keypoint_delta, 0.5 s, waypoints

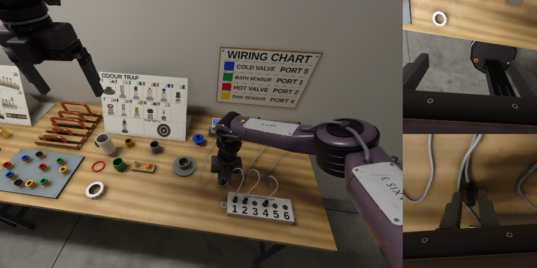R 91 687 362, -1 99 -14, 100 0 -5, 21. L -277 229 333, 0 100 0, 100 0 -7, 110. Base. Camera 714, 0 75 67, 100 0 0

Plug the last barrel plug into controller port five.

R500511500521501499479501501 L500500500 B500500500
